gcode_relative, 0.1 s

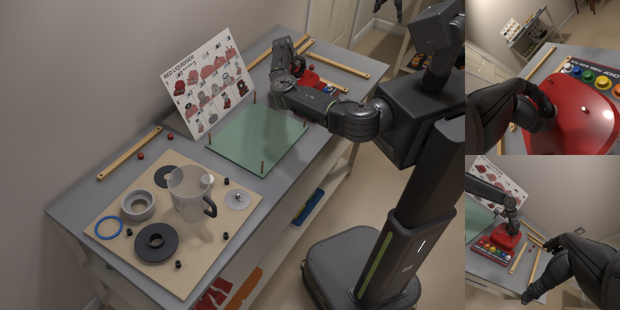R 449 -155 1286, 0 0 -100, 94 35 0, 81, tips 13 -10 103, 18 89 104, 3 90 105, -11 90 102, -24 88 86. L 643 67 962, -1 2 -100, -33 94 2, 31, tips 12 -17 104, 20 -62 106, 4 -61 105, -8 -34 48, -18 -35 43. Base. Camera -582 884 2051, 62 -26 -74, -40 -92 -1

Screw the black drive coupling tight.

T1 G91 G1 X-0.2 Y0.4 Z0.1
T2 G91 G1 X-0.5 Y0.4 Z0.3 A0.0 B-0.1 C10.2 S36.5
T2 M100 (ring) 0.0 0.0 1.2
T2 M100 (little) 0.5 0.2 1.3
